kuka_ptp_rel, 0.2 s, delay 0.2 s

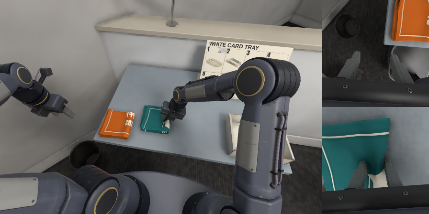R joints -26 54 -1 97 -6 32 30, 448 56 22, 0 28 -96, 1 -96 -28, 32. L joints -15 -15 -44 113 -26 61 -21, 288 438 212, 17 0 -99, 1 -100 0, 55. Torso joints 490. Base. Camera 44 15 694, 58 11 -81, 18 -98 0

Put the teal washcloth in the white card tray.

R: PTP_REL {A1 0.96, A2 -0.04, A3 1.01, A4 0.26, A5 0.54, A6 -0.79, A7 -0.79}
R: GRIP(22.9)
